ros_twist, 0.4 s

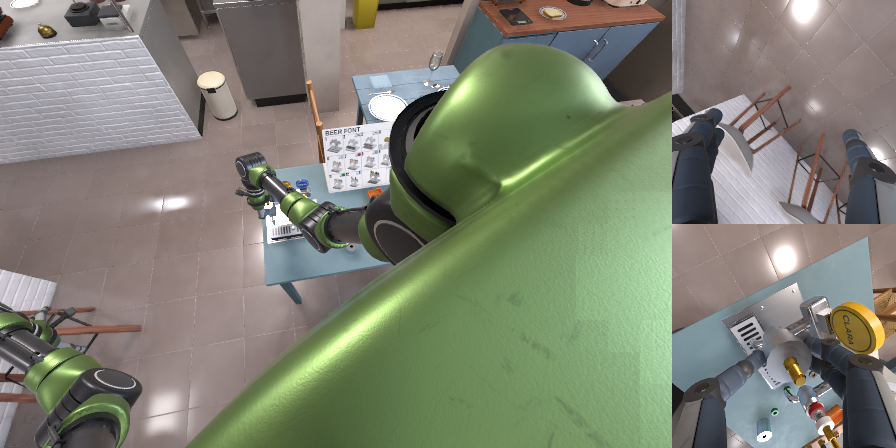R 620 -246 963, 15 -23 -96, 52 -81 27, 40, tips 0 -28 145, 12 29 147, -12 29 147. L 689 443 1044, 45 16 -88, -89 4 -45, 126, tips 0 75 145, 12 -74 147, -12 -74 147. Base. Head -48 63. Camera 80 -45 1816, 30 -34 -89, -74 -67 0

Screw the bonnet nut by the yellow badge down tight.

right_twist: {linear: {x: -0.001, y: 0.002, z: 0.000}, angular: {x: 0.00, y: 0.00, z: -0.02}}
right_gripper: {position: 0.025}
right_thumb: {thumb_x: 0.000, thumb_y: 0.000, thumb_z: 0.000}
right_index: {index_x: 0.000, index_y: 0.000, index_z: 0.000}
right_middle: {middle_x: 0.000, middle_y: 0.000, middle_z: 0.000}
left_twist: {linear: {x: 0.000, y: 0.000, z: 0.000}, angular: {x: 0.00, y: 0.00, z: 0.00}}
left_gripper: {position: 0.126}
left_thumb: {thumb_x: 0.000, thumb_y: 0.000, thumb_z: 0.000}
left_index: {index_x: 0.000, index_y: 0.000, index_z: 0.000}
left_middle: {middle_x: 0.000, middle_y: 0.000, middle_z: 0.000}
cmd_vel: {linear: {x: 0.000, y: 0.000}, angular: {z: 0.000}}
head: {pan: 0.00, tilt: 0.00}
